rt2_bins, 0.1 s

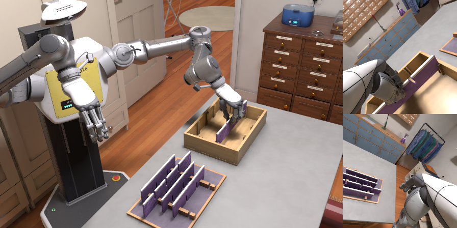R 549 -117 309, 0 0 -100, 100 0 0, 104, tips 9 -10 133, 25 112 135, 7 113 135, -11 113 131. L 576 438 100, 1 8 -100, -97 -26 -3, 0, tips 17 -43 134, 24 -60 135, 7 -59 135, -11 -57 131. Base. Camera 1366 -419 893, -68 49 -55, 60 80 -3

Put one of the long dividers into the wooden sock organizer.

0 128 128 128 128 128 128 0 128 128 128 128 128 128 128 128 128 128 128 128 128 128 123 126 127 128 255 128 128 128 128 128 128 128 128 128 128 128 128 128 128 128
